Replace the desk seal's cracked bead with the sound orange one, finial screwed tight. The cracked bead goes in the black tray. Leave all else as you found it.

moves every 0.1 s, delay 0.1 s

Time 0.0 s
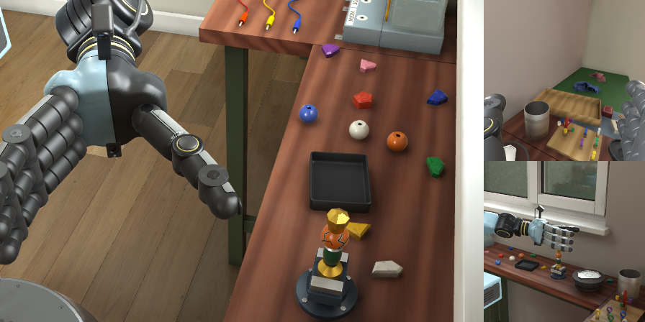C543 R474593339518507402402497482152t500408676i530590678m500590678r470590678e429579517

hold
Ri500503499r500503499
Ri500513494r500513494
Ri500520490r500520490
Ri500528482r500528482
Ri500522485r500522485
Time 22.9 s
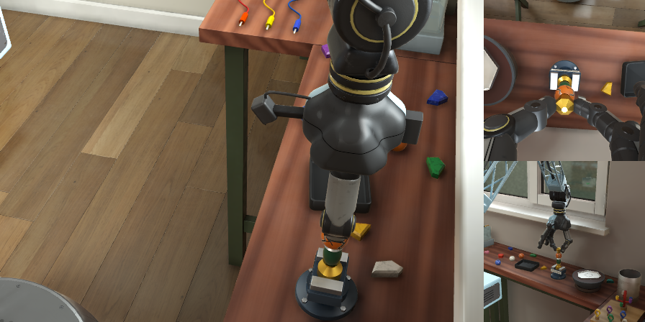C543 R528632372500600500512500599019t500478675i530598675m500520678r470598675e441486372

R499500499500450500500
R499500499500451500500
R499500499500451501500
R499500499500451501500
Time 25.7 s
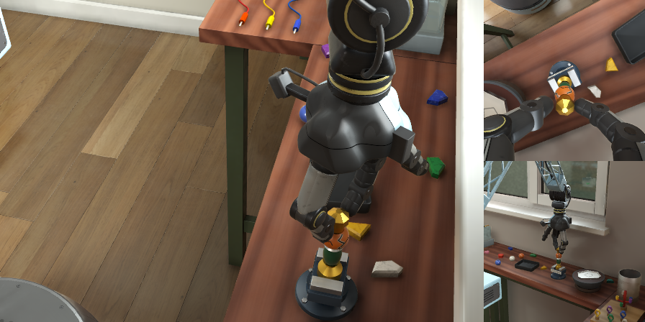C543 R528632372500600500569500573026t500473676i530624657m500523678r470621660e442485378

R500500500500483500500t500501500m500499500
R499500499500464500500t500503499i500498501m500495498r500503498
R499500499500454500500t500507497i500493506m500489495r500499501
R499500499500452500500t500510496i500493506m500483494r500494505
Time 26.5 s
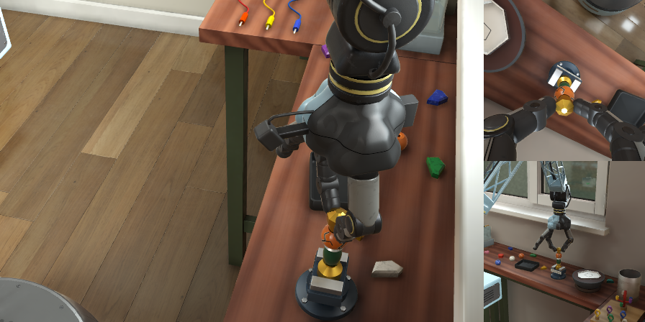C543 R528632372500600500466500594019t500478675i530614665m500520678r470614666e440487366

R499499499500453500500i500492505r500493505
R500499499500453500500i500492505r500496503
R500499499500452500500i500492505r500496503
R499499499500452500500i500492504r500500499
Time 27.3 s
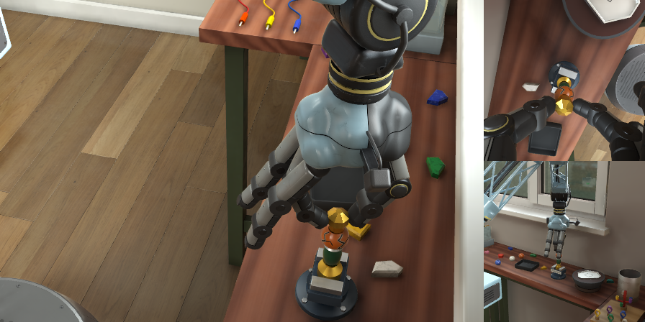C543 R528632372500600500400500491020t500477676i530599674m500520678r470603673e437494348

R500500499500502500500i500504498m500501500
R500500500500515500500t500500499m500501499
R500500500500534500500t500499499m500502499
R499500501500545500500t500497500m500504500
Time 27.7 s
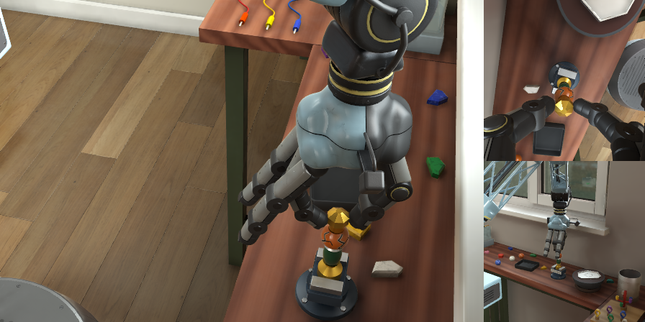C543 R528632372500600500400500507023t500475675i530603672m500522678r470603674e437494348

R500500500500547500500m500503500
R500500499500547500500t500497500
R500499500500547500500t500499500i500506496r500508495
R499499501500547500500t500499500i500513491m500501500r500510493
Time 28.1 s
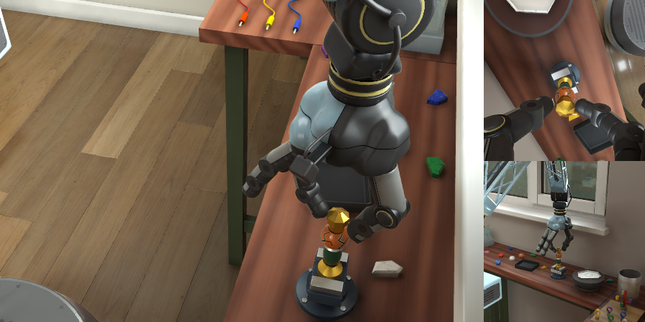C543 R528632372500600500429500571029t500473675i530604672m500525677r470603674e438490358

R500500501500547500500i500516489r500516488
R500500500500547500500i500513491m500501501r500511491
R500500500500547501500i500509493r500511492
R500499501500547500500t500499500i500505495
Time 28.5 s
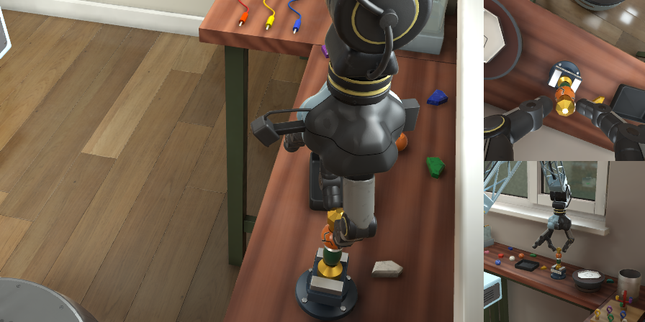C543 R528632372500600500494500600030t500472675i530620661m500526678r470612667e440487367

R500499501500547500500i500504497r500505496
R500500500500547500500r500505496
R500500500500538500500t500503501m500497500r500508493
R500500500500519500500t500504501m500495500
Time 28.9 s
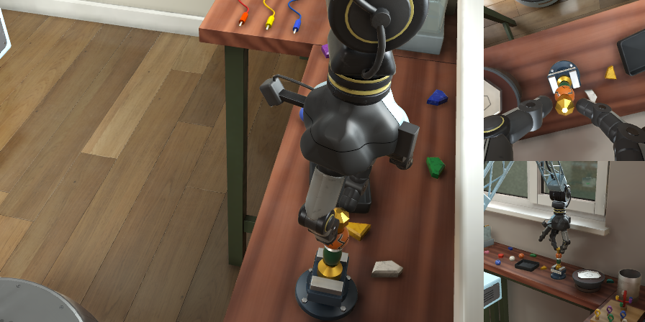C543 R528632372500600500561500580031t500472675i530625657m500526678r470618663e441485376

R499500500500505500500t500504500m500495500
R500500499t500506500m500495500
R500500500500490501500t500503499m500497499r500502498
R500500500499471500500t500505498i500497503m500492497r500499501
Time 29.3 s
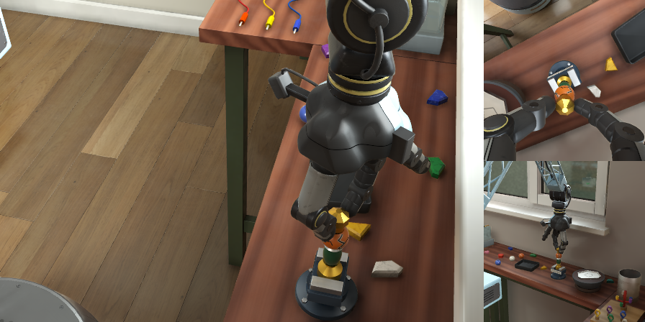C543 R528632372500600500564500577022t500477676i530625657m500522679r470623658e442485378

R500500499500457500500t500508497i500493506m500486495r500495504
R499499499500452500500t500510496i500493506m500484494r500492507
R500499499500452500500i500492506m500484494r500491507
R499499500500453500500i500492506r500492506
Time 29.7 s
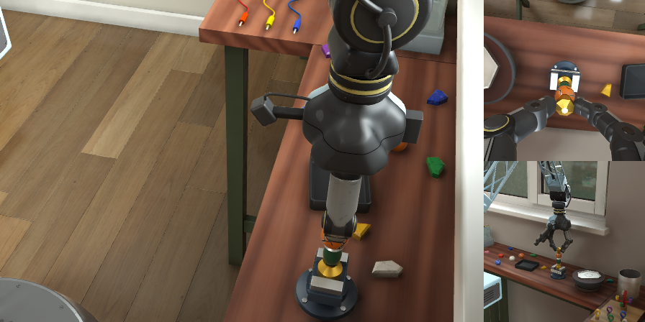C543 R528632372500600500501500600019t500478675i530618663m500521678r470616664e440486370

R499499500500452500500t500509497i500492506m500484494r500492506
R499499499500452500500i500492505r500492505
R499499499500453500500i500492505
R499499499500453500500i500493505r500498501
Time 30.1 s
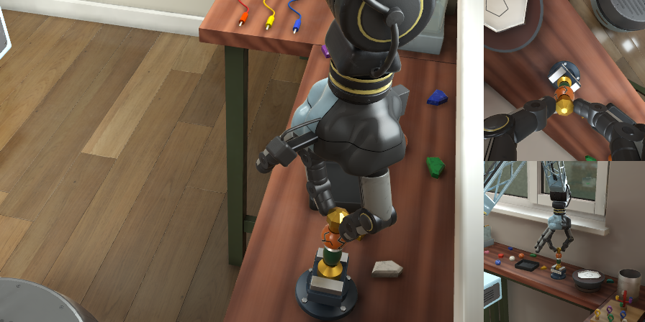C543 R528632372500600500434500575019t500478675i530608670m500520678r470606671e439489360

R499499499500452500500i500492505r500496502
R499499499500452500500i500495503r500495503
R499499499500452500500i500501499
R499499499500459500500t500506498i500503498m500490497r500498501
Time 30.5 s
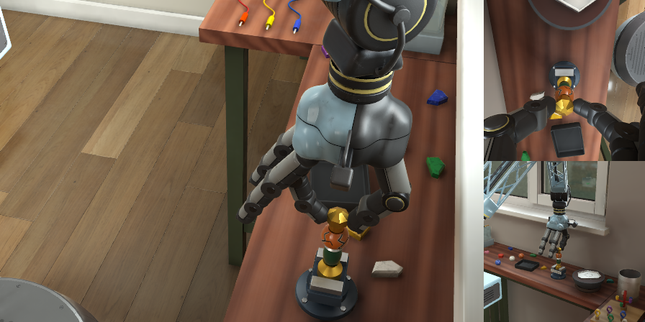C543 R528632372500600500402500520019t500477675i530601674m500520678r470603673e438492353

R499499499500477500500t500502499i500502499m500498499r500502499
Rt500499500m500501500r500504498
Ri500499501
R500500499m500501500
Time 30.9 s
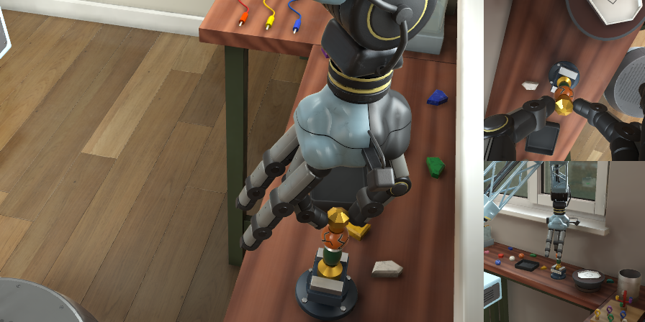C543 R528632372500600500400500490023t500476676i530604673m500521678r470605672e437495348

Rt500499500m500501500
Rt500497500m500504500
Rt500496500m500504500
hold
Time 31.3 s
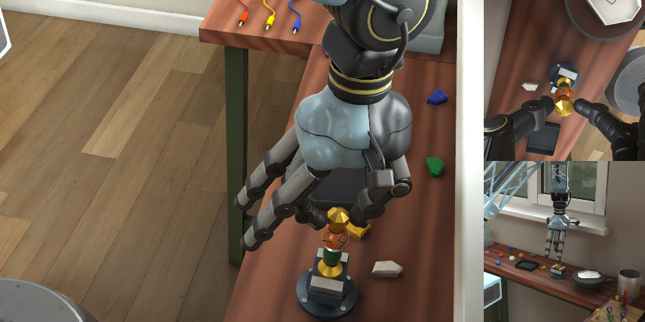C543 R528632372500600500400500491026t500474676i530603673m500523678r470605672e437495348

Ri500510493r500509494
R500500501500501500500m500501500r500510493
R500500501500503500500i500516488r500509493
R500500500500516500500i500512491r500506496
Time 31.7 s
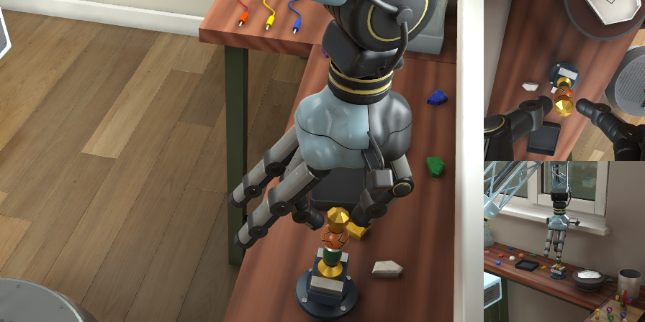C543 R528632372500600500400500492031t500472676i530611668m500526678r470613667e437495348

R499500500500534500500i500511491r500506495
R499499501500544500500
R500499501500546500500r500508493
R500500500500547500500i500502498r500507494
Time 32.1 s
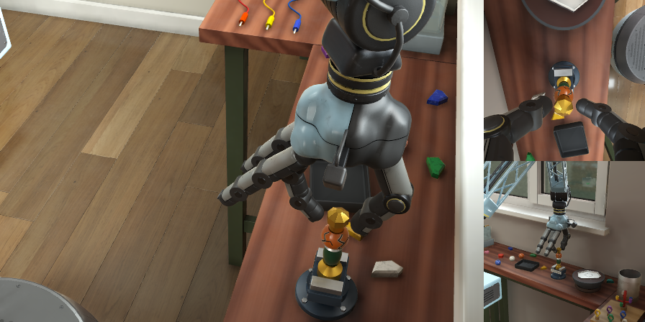C543 R528632372500600500410500543031t500472676i530623658m500526678r470618663e438491354

R501500499500548500500r500506495
R500499500500548500500
R500499500500548500500
R500500500500548500500
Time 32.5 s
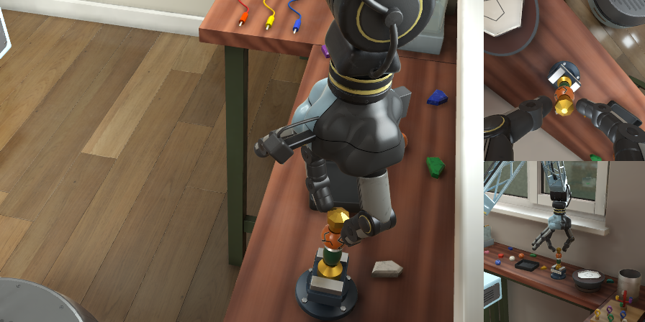C543 R528632372500600500461500592031t500472676i530624657m500526678r470625657e439488363

R500500500500549500500
R500500500500549500500
R499499501500548500500
R499500500500548500500
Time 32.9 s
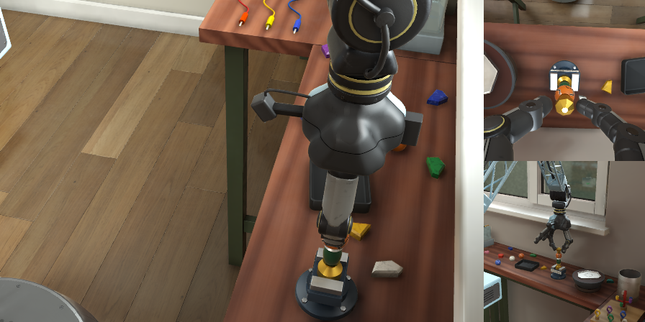C543 R528632372500600500535500594031t500472676i530624657m500526678r470625657e441485373

R500500500500541501500t500503500m500497500
R500500500500522501500t500505500m500495500
R500500500m500495500
Rt500505500m500495500
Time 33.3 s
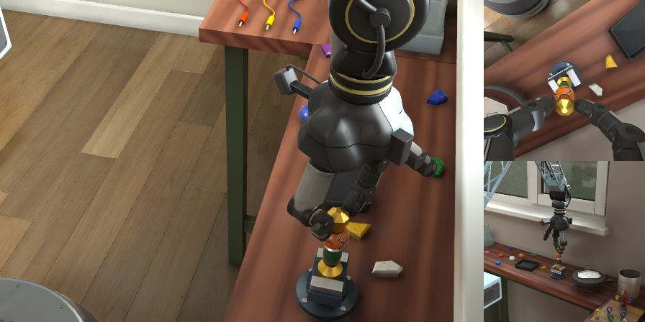C543 R528632372500600500574500567026t500474676i530624657m500523678r470625657e442484379

R500499500500492500500t500501500m500498500
R500500500500474500500t500503499i500498502m500494498r500498501
R500500499500459499500t500507497i500493506m500488495r500495504
R500500499500454499500t500510496m500484493r500493506
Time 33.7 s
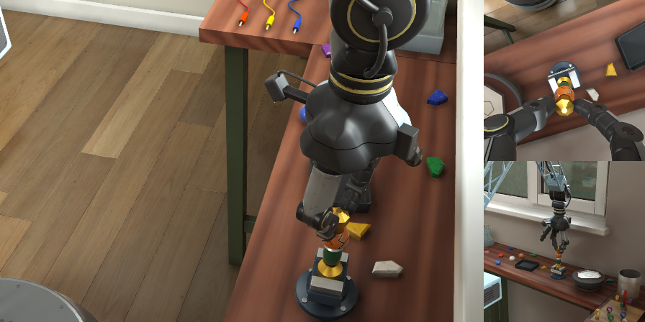C543 R528632372500600500554500584021t500477676i530624658m500521678r470623658e442485377

R499499500500454500500i500492506m500485494r500492506
R500499500500453500500t500509497i500492506m500484494r500492506
R500499499500453500500i500492506r500492506
R499499499500454500500i500492505m500485495r500492505
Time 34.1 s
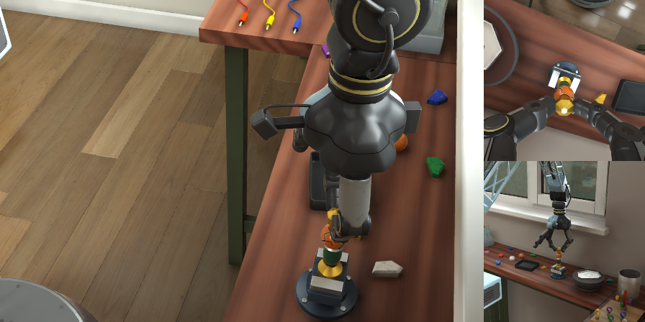C543 R528632372500600500485500599019t500478675i530614665m500520677r470614665e440486369

R500499500500454500500t500509497i500492505r500492505
R500499499500454500500i500492505r500492505
R499499499500454500500i500492505r500492505
R499499500500454500500i500492505r500492505
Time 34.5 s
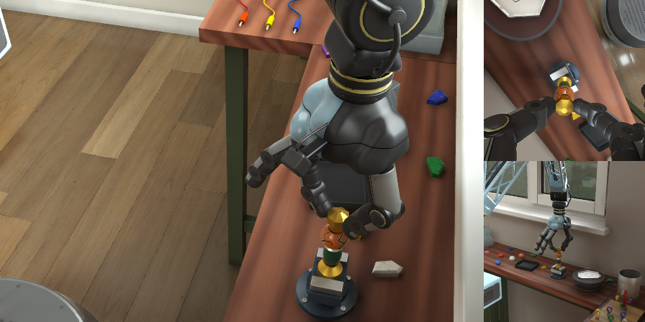C543 R528632372500600500419500559019t500478675i530604672m500520678r470604672e438490358

R499499499500454500500i500494503r500492504
R499499499500453500500
R499499500500461500500t500506498i500499500m500491497r500499500
R500499499500480500500t500501500i500502499m500499500r500503499
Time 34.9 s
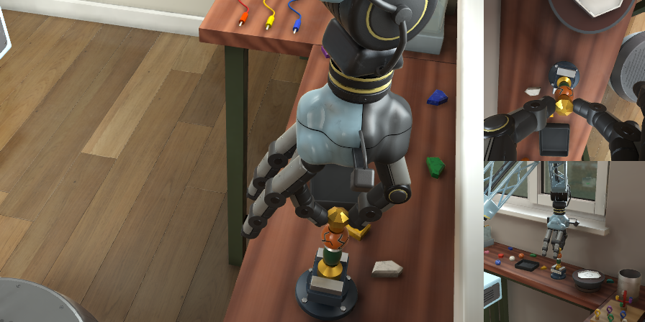C543 R528632372500600500400500501019t500477675i530598675m500520678r470597675e437493350

Rt500499500i500503499m500501500r500504498
R499500500500502500500
R499500500501510500500t500499499m500501499
R500500500500527500500
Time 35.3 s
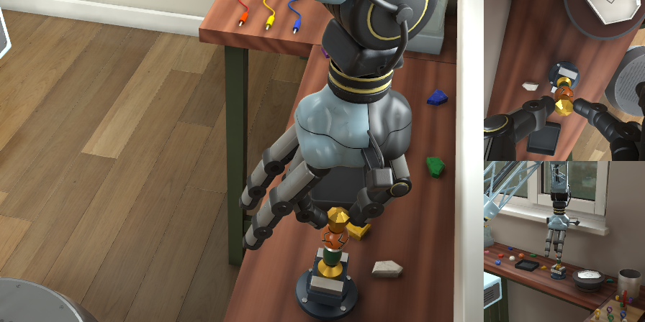C543 R528632372500600500400500494022t500475676i530601674m500521678r470600674e437494348

R500500500500542500500t500496500m500504500
R500500501500547500500t500496500
R499499500500548500500m500503500
R500499500500548500500t500499500i500508495m500502500r500508496
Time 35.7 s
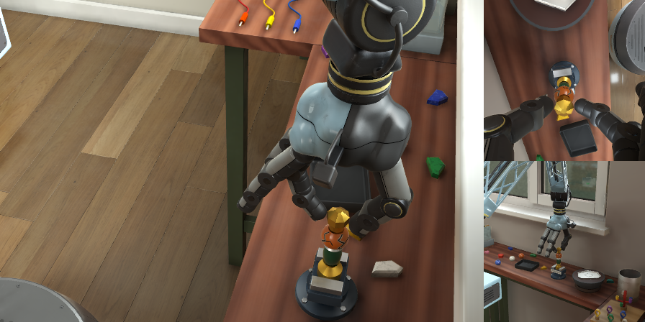C543 R528632372500600500415500553029t500472675i530601674m500524678r470601674e438491355

R500499501500547500500i500514491r500515491
R500500500500547500500i500519487r500516489
R500500500500547500500m500501500r500513490
R500500500500547501500i500511491r500511491
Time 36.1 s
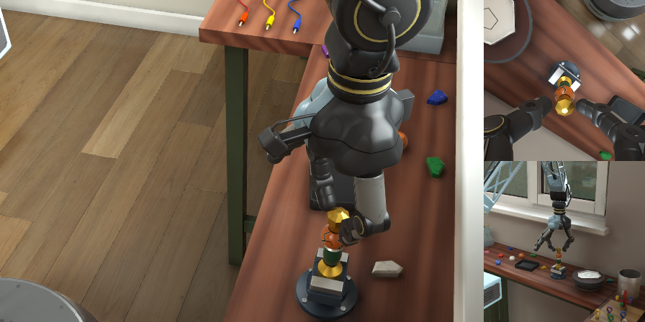C543 R528632372500600500472500596031t500472675i530616664m500526678r470615665e439487365

R500500500500547501500t500499500
R500500501500547500500i500504496r500505496
R500500501499546500500
R500500500499542500500t500501500i500502499m500498500
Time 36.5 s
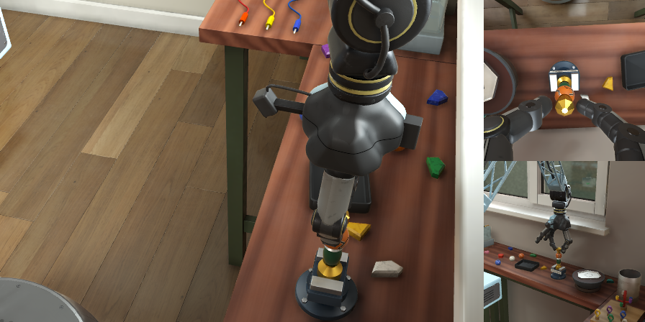C543 R528632372500600500542500591032t500471676i530623658m500527678r470624658e441485374

R500500500500525500500t500504500m500495500
R499499500500508500500
Rt500504500m500495500
R500500500500495500500t500504500m500495500
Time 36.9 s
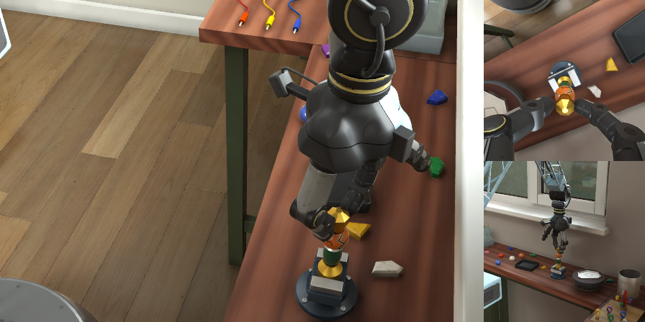C543 R528632372500600500568500573025t500474675i530625657m500523678r470624657e442484379

R500500500500477500500t500504500m500501500
R500499499500460500500t500504500m500501500
R499499499500453500500t500502499i500498501m500494498r500499501
R500499500500452500500t500505498i500493506m500486495r500493506
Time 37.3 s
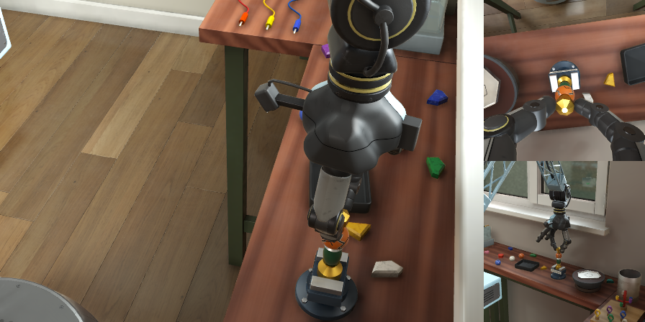C543 R528631372500600500524500597022t500477676i530624657m500523678r470624657e441485373

R500500500500452500500t500508497i500493506m500481493
R500499499500452500500i500492506m500483494r500492506
R500498499500453500500t500509497i500492506r500492506
R500498499500453500500i500492506r500492506
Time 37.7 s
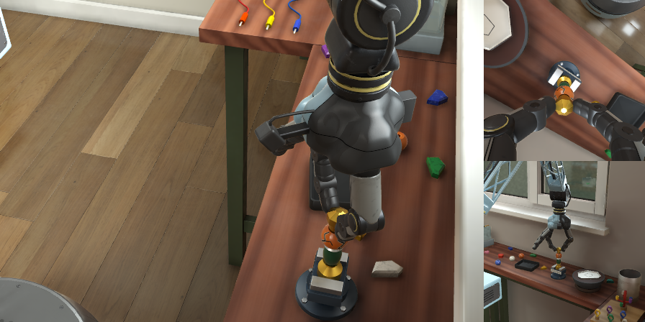C543 R528631372500600500461500592019t500477675i530616664m500520678r470617664e439487366

R500498499500452500500i500492505r500492505
R500498499501452500500i500492505r500492505
R500498500501453500500i500492505r500492505
R500498500500453500500i500492505r500492505
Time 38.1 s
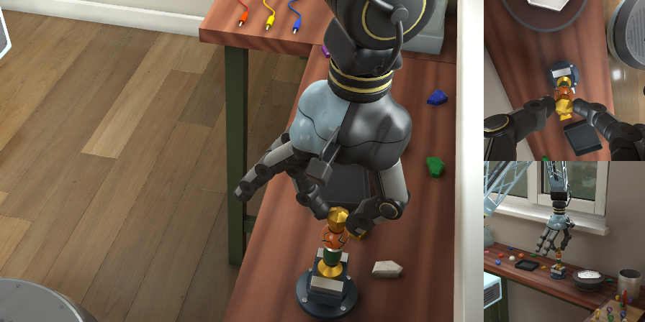C543 R528631372500600500410500543019t500477675i530607670m500520678r470607670e438490356

R500498500500455500500i500492505r500492505
R500498500500471500500
R499498500500489500500
hold
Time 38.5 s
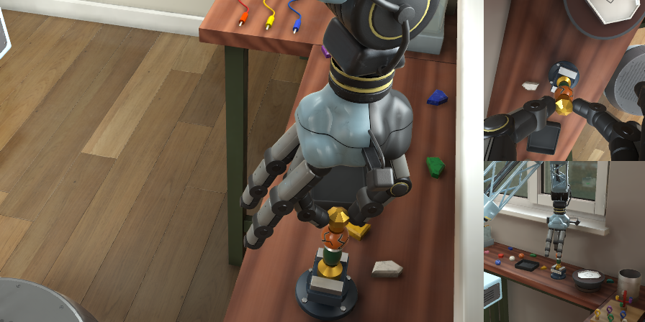C543 R528631372500600500400500491019t500477676i530599675m500520678r470599675e437494348

R500498500
Rt500508497m500488495
R500499500t500503499m500495498
R500500500500501500500t500499500m500501500
R499501500500502500500
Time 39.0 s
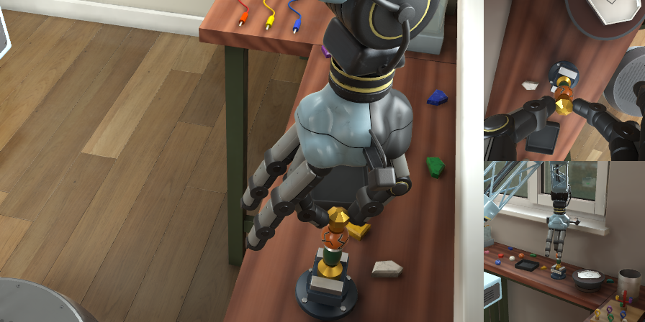C543 R528631372500600500400500491020t500477676i530598675m500520678r470598675e437495348

R499501500500504500500t500499500
R499500500500519500500t500499500m500501500
R500500500500537500500t500497500m500503500
R500500500500546500500t500495500m500504500
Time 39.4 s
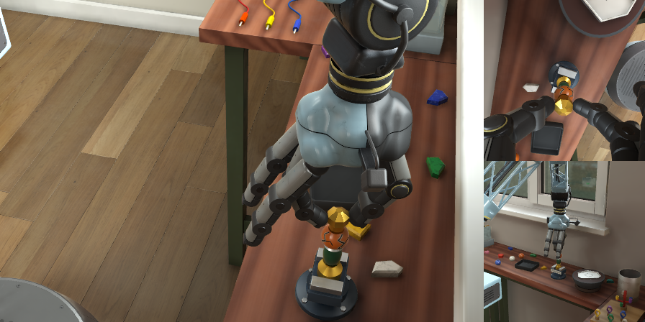C543 R528632372500600500400500504023t500475676i530598675m500521678r470598675e437494350

R500500500500548500500t500495500
R500500500500547500500t500498500i500505497m500503500r500505497
R500499500499547500500i500515491r500514491
R499500500500547500500i500520487r500516490
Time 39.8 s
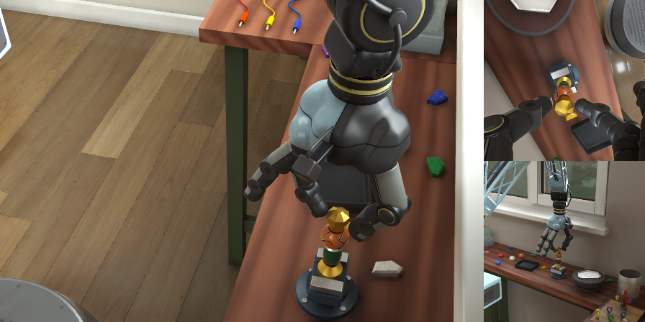C543 R528632372500600500427500568031t500471676i530599675m500525678r470599675e438489359

R500500500500547500500i500519487r500516489
R500500500500547500500i500513490r500514489
R500499501500547500500i500507494r500510492
R500499500500547500500i500504497r500507494
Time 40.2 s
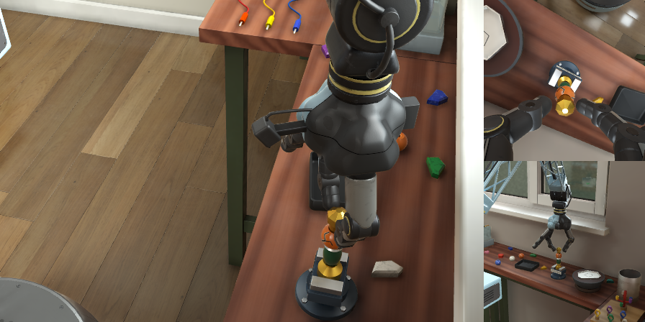C543 R528632372500600500500500600032t500471676i530622660m500526678r470619661e440486371

R500500500500547501500i500503497
R500501500500546501500m500499500r500502498
R500500500499533500500t500504500m500495500
R499499500499514500500t500505500
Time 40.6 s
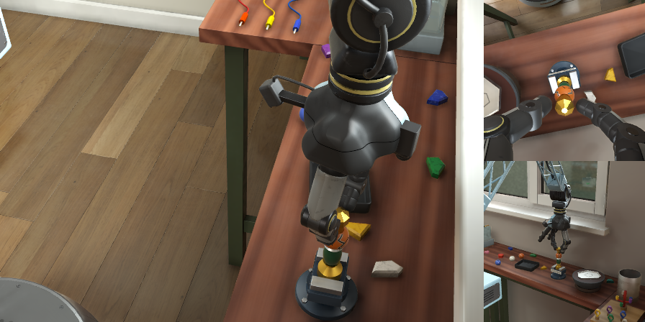C543 R528632372500600500559500581032t500471676i530624658m500526678r470624657e442485377

Rt500505500m500494500
R500500500500499500500t500505500m500495500
R500500500500485500500t500502500m500498499
R500499500500465500500t500502499i500498501m500494498r500499502
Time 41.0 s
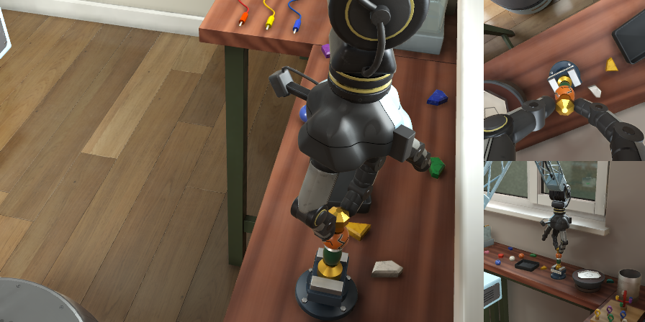C543 R528632372500600500568500573023t500476676i530625657m500522679r470625657e442484379

R500499499500454500500t500506498i500493506m500489496r500495504
R499499499500452500500t500510496i500493506m500483493r500493506
R499499499500452500500i500492506r500492506
R500499499501452500500t500510497i500492506m500483494r500492506
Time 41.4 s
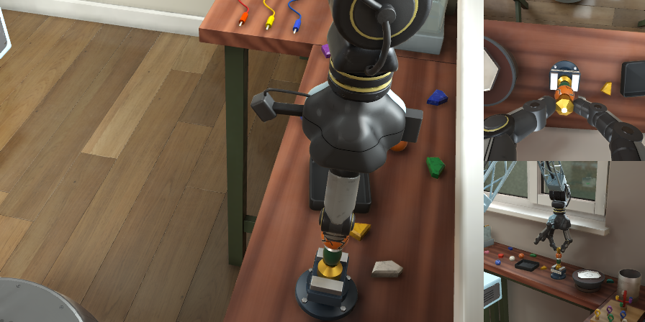C543 R528632372500600499504501600019t500477675i530619662m500520678r470620661e440486370

R500498499501453500500i500492506r500492506
R500498499500453500500i500492505r500492505
R500498500500452500500i500492505r500492505
R499498500500452500500i500492505r500492505
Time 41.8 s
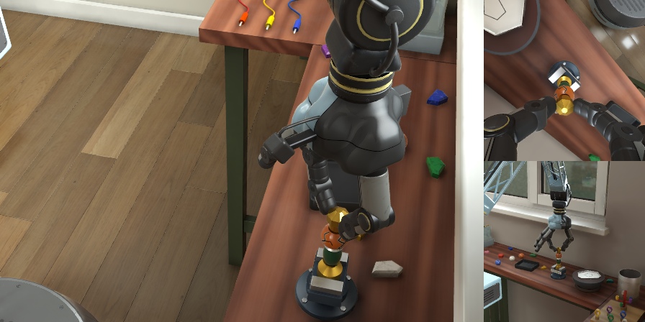C543 R528631372500600500444500583019t500478675i530611668m500520678r470612667e439488362

R499498499500453500500i500492505r500492505
R500498499500453500500i500492505r500492504
R500498499500452500500i500492504r500492504
R499498499500463500500r500492504
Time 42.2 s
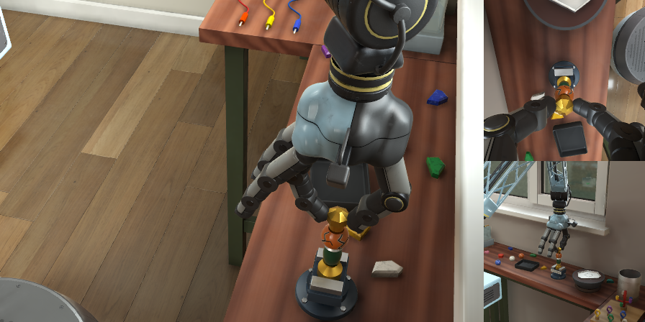C543 R528631372500600500403500524019t500477676i530601673m500520678r470602672e437492353

R499497500500483500500
Rt500509497i500498501m500485494
hold
Rm500486495
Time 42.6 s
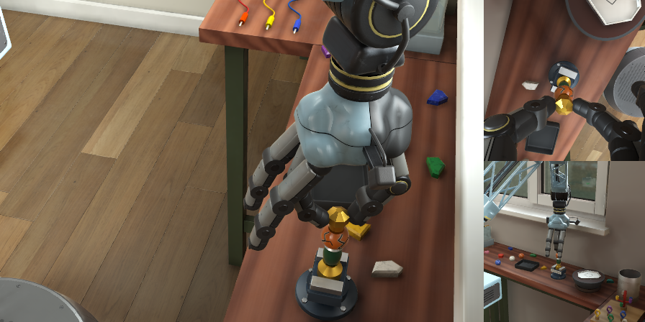C543 R528631372500600500400500490019t500477676i530595676m500520679r470594676e437494348

R500499499t500504498m500493497
R500500499t500501500i500501500m500499500
R499501499500502500500t500499500m500501500
Rt500499500
R500500500500513500500t500499500m500501500
R500501500500531500500t500499500
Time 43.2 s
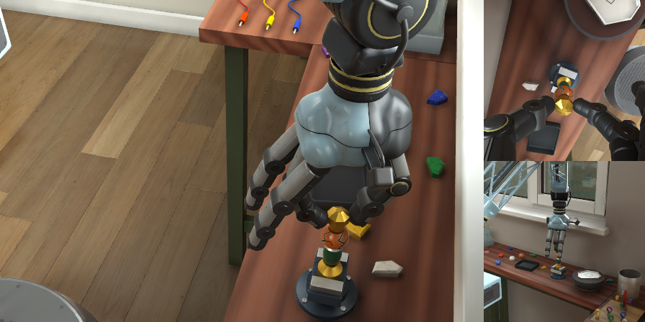C543 R528631372500600500400500499023t500475676i530596676m500521679r470594676e437494349

R500500501500543500500t500495500i500501499m500505500r500502499
R500500501500547500500t500494499i500513492m500507499r500515492
R499500500500548500500i500516490m500507499r500517491
R500499500500547500500t500499500i500519489m500503500r500517490
